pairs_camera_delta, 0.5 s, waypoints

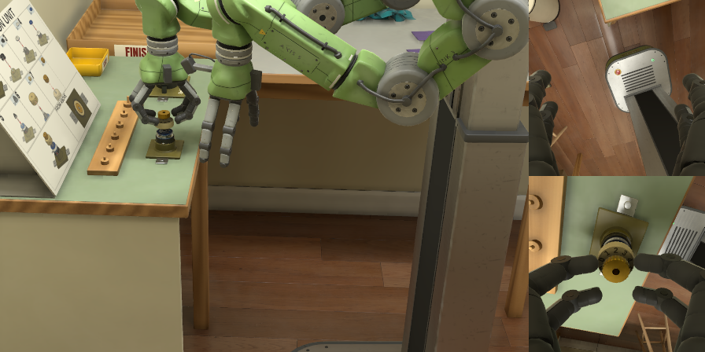R -199 -110 1711, -2 88 48, 96 -11 25, 31, tips 18 -23 130, 18 23 131, -18 23 131, -18 -23 131. L -59 -68 1481, -6 84 55, 32 -50 80, 126, tips 18 74 147, 18 -74 147, -18 -74 147, -18 74 147. Base. Camera 795, 2 -88 -48

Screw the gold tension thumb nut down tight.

R: position x=+11 y=-4 z=+8 rotation rx=+1.4 ry=-56.9 rz=-31.1 grip=-1 thumb thumb_x=+0 thumb_y=+0 thumb_z=+0 index index_x=+0 index_y=-1 index_z=+0 middle middle_x=+0 middle_y=+0 middle_z=+0 ring ring_x=+0 ring_y=+0 ring_z=+0 | L: position x=+0 y=+0 z=+0 | base forward=+0 left=+0 turn_left=+0.0
